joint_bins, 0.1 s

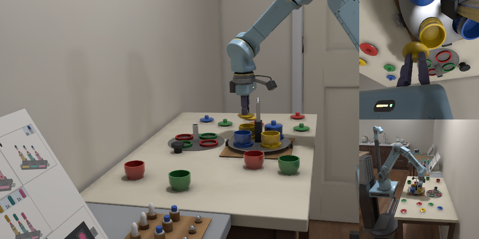R joints 26 28 5 105 -18 56 -29, 511 -183 959, 0 0 -100, 9 100 0, 14. Torso joints 489. Base. Camera 267 1208 1287, 31 -92 -24, -95 -30 -6

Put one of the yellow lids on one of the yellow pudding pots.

125 126 128 133 129 125 133 0 128 128 128 128
